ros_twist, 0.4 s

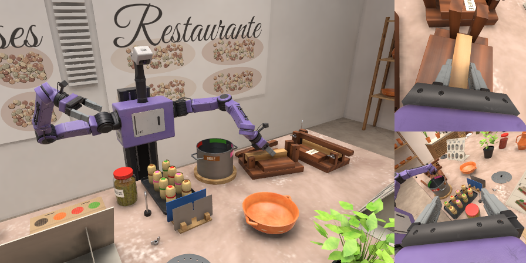R 417 -340 431, 56 72 -40, 75 -65 -11, 94. L 619 516 99, 21 67 -71, 95 -30 0, 40. Base. Camera 1561 -490 752, -81 46 -37, 51 86 -3

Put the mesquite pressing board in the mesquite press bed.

right_twist: {linear: {x: 0.000, y: 0.000, z: 0.000}, angular: {x: 0.00, y: 0.00, z: 0.00}}
right_gripper: {position: 0.094}
left_twist: {linear: {x: -0.001, y: 0.003, z: -0.007}, angular: {x: -0.01, y: 0.01, z: 0.00}}
left_gripper: {position: 0.070}
cmd_vel: {linear: {x: 0.000, y: 0.000}, angular: {z: 0.000}}
